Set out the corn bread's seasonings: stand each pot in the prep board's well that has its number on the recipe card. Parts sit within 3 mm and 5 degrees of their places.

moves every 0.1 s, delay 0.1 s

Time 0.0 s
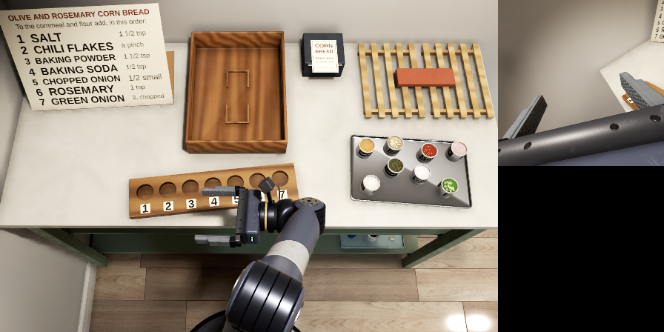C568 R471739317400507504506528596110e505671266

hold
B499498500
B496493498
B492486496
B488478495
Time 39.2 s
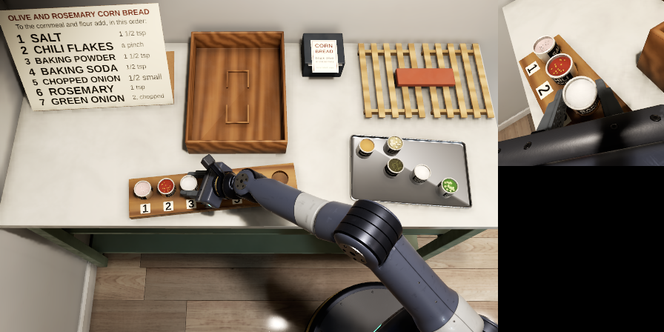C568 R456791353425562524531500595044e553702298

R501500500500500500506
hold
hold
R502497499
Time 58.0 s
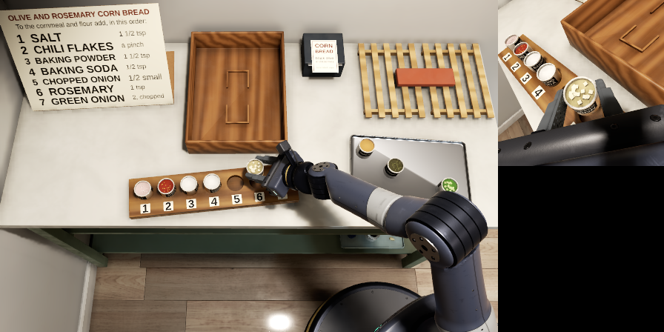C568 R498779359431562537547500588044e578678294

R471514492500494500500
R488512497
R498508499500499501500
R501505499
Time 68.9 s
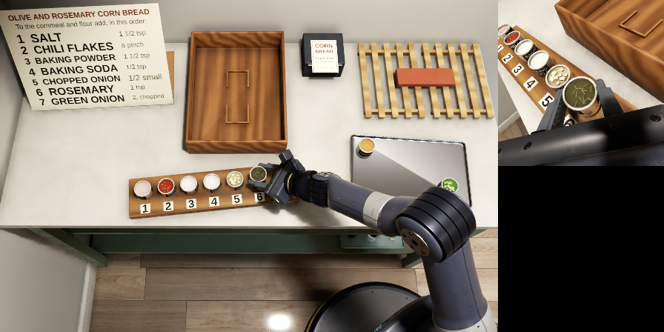C568 R503787358432562539550500587044e575682297

R501509500
R501509500
R501508500
R501505500
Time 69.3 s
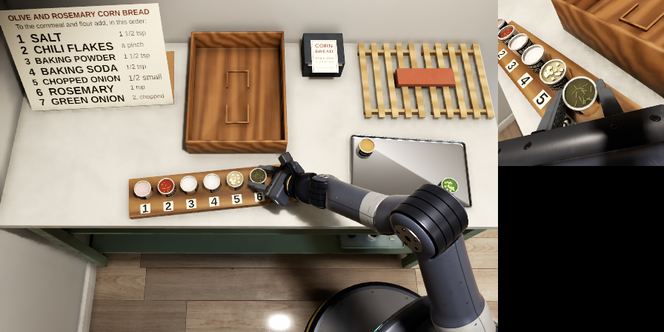C568 R503791358432562539550500587044e574684299

R501503499500500500510
R501501499500500500506
hold
hold
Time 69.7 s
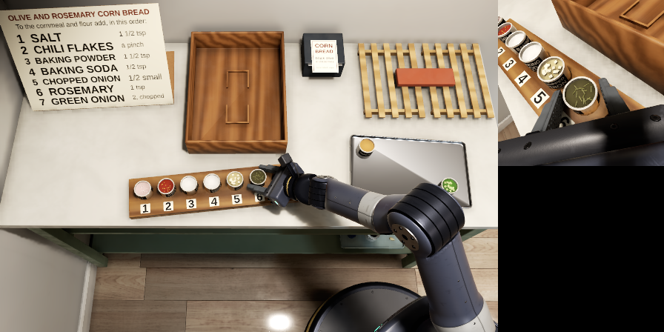C568 R503792358432562539550500587050e573685300

R501498500
R501487500
R502475499
R509471498500501500500
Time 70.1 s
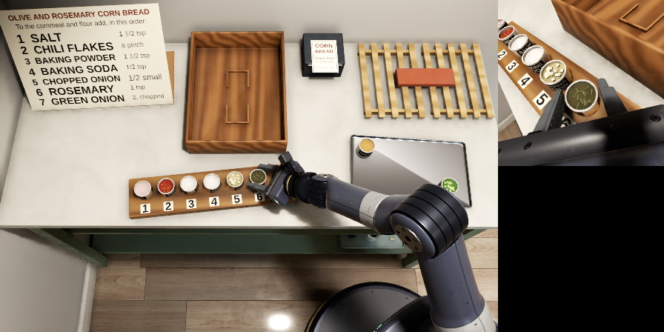C568 R503789358432562539550500587050e574684299

R520474498500503500512
R536483497500507500500
R550493496500510500500
R555498495500511500500
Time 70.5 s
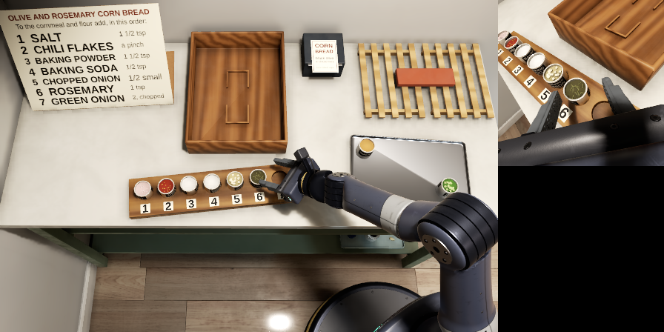C568 R514780357435562544556500583062e581676293

R556499495501511500500
R558500495501511500500
R558500495500511500500
R556499496500511500500
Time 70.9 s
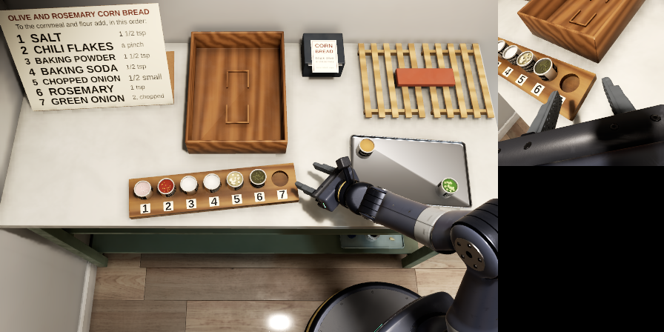C568 R539780354443561554569500572062e592670288

R557500495500511500500
R556500495500510500500
R556500495500511500500
R557499495500511499500
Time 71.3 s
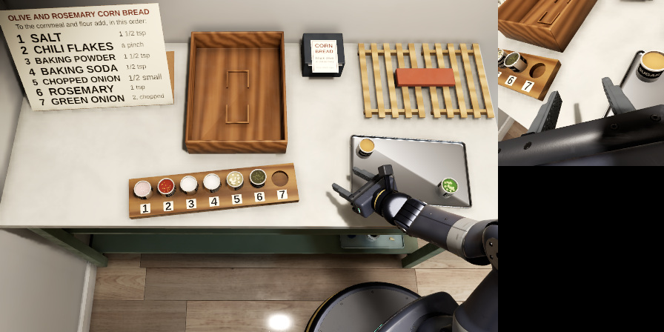C568 R564780352452561563579500561062e601666285

R558500495500511499500
R556500495500511500500
R558501495499512500500
R557500495500511500500
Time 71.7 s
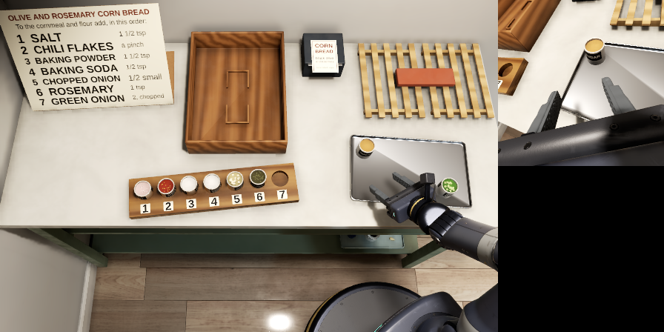C568 R588780350463562570589500547062e611664282

R557501495500511500500
R558502495500511499500
R556502495500511499500
R556503494500511500500
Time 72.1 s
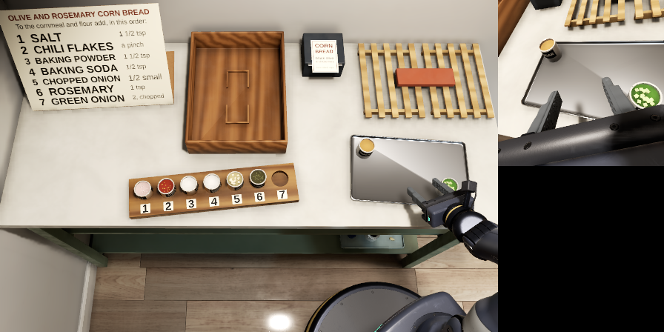C568 R613780347475562575595500532062e621663279

R551505495500510500500
R538506497499507500500
R523505499500505499500
R511505499500503499500
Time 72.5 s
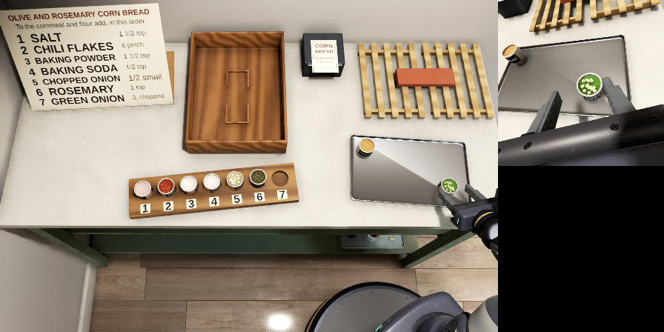C568 R632782345484562577598501520062e630665279

R503504500
R500502500
hold
hold
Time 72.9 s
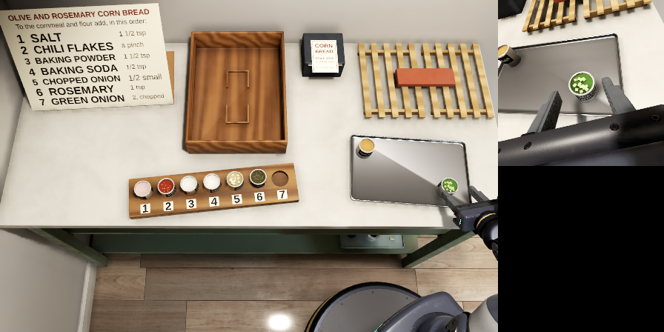C568 R634784345486562577598500518062e632666281

hold
hold
hold
R499500501
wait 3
R499507505
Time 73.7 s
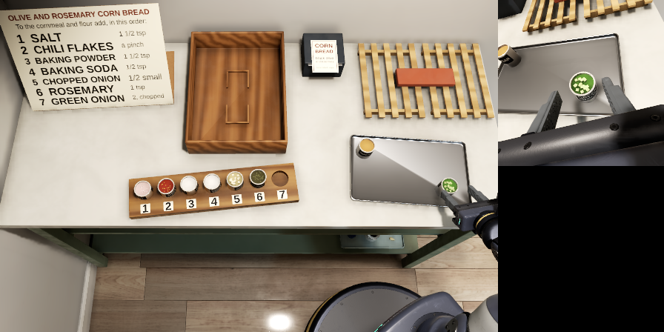C568 R634784345486562577598500518062e632666281

R498513510
R498516513
R498515513
R498512511
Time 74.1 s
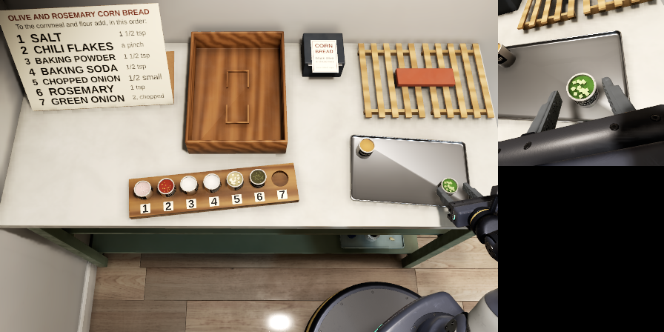C568 R633789350486562577598500518062e634669289

R498509508
R499505504
R500503502
R500501501
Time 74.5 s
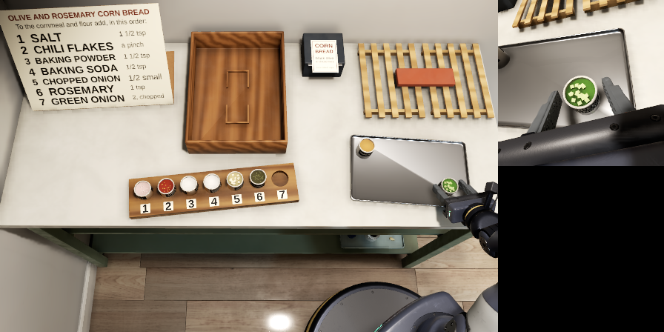C568 R633793353486562577598500518062e635673295

hold
R500500499500500500472
hold
hold
hold
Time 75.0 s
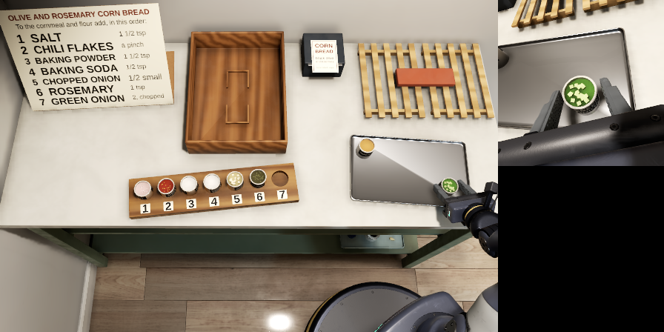C568 R633793353486562577598500518052e636673295

hold
hold
R499498500
R495488500500499500500
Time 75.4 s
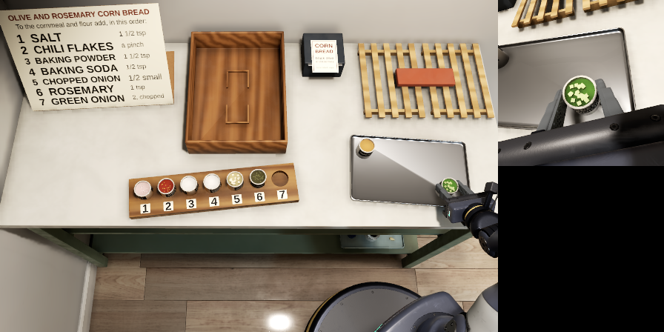C568 R633793353486562577598500518044e636673295

R488478501500498500500
R472476501500495500500
R456479502500491500500
R447485503500490501500
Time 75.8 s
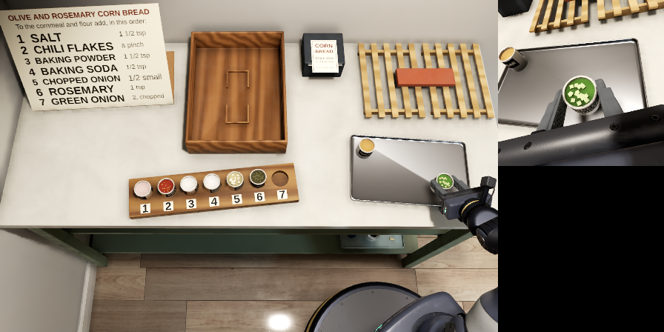C568 R624785353482562576597500523044e629668288

R445491504500489501500
R443494504501489500500
R444497503501489500500
R442498503500488500500
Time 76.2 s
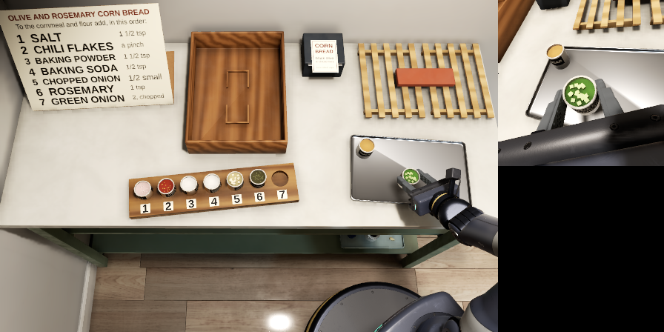C568 R600781355470562573592500538044e617665285

R443499503500488501500
R444500503500489501500
R444500503500489500500
R443499503500489500500
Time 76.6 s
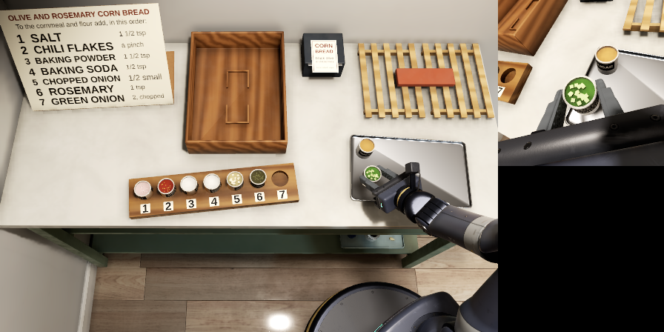C568 R575781357458562566585500553044e608666286

R444500502500489500500
R444500502500488500500
R444500503500488501500
R445501503500489501500
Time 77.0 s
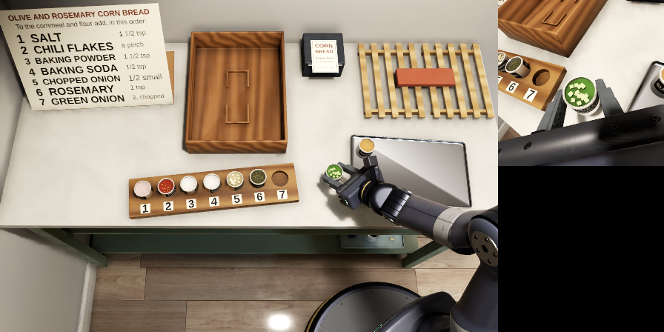C568 R550781358448562558574500567044e598669289

R445502503500489500500
R447504502500489500500
R451506502500490501500
R467507501500493501500
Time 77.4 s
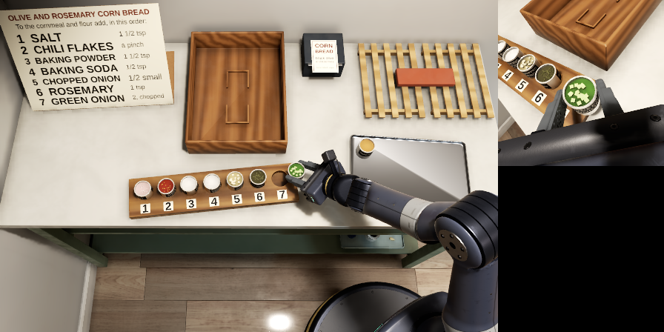C568 R526783359439562549562500578044e587673293

R482507500501496500500
R492506500
R498504500
hold
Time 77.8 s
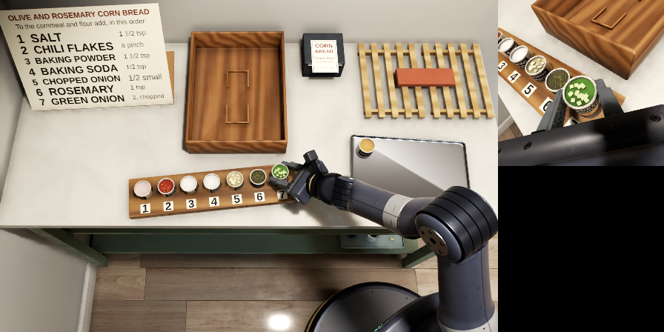C568 R518786359436562546558499581044e582678296

hold
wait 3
R502499500
hold
R502499499
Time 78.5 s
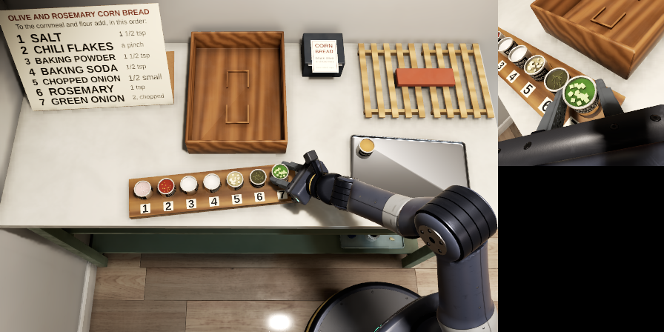C568 R518786359436562546558499581044e582678296

hold
hold
R502501500
R502503500
R502506500
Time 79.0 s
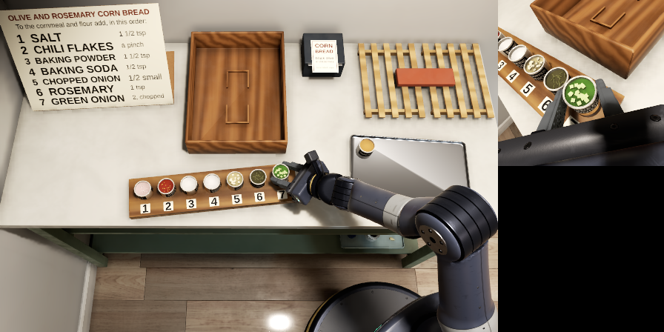C568 R518786359436562546558499581044e582678296

R501509500
R501510500
R501508500
R501505500
